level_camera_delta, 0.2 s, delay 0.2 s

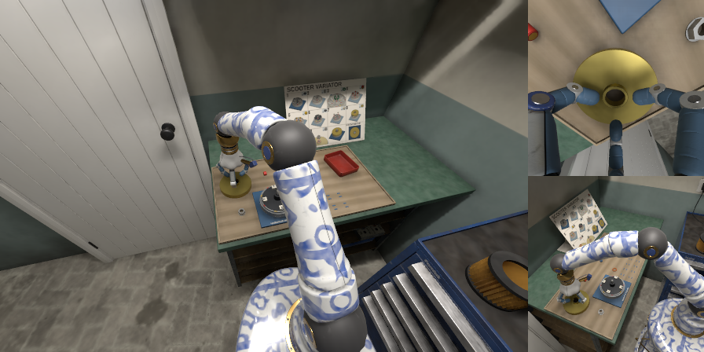R -117 591 542, 0 100 0, -82 0 -58, 46, tips 0 -31 132, 27 16 132, -27 16 132. Base. Head -8 47. Camera 645, 0 73 69, 100 0 0

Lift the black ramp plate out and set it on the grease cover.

R500487501500500500501t500500500i500500500m500500500 B500500500 E500500
